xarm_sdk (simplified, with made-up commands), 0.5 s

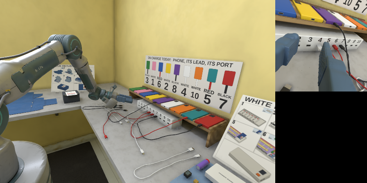R 501 542 96, 97 -14 -20, -13 -99 6, 40. Base. Camera 357 -332 426, 20 94 -28, 98 -20 4
arm.set_servo_cartesian([501.4, 541.8, 96.4, 164.4, -77.7, 7.5])
arm.set_gripper_position(373)
base.move(0.0, 0.0, 0.0)

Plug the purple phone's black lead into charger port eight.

arm.set_servo_cartesian([429.7, 581.5, 64.3, 164.6, -70.2, -9.4])
base.move(0.0, 0.1, 0.0)
